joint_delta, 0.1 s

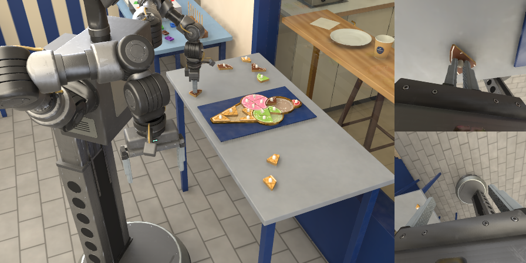R joints 158 44 -137 116 -80 42 -164, 410 -379 1285, 0 0 -100, -77 -64 0, 110. L joints 88 118 -125 118 -56 -15 -76, 109 597 876, 0 0 -100, 33 -94 0, 13. Torso joints 820. Base. Camera 778 -1008 1945, -30 73 -61, 93 36 -3

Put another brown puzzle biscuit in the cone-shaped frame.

L498501505502497501501499 B500500500
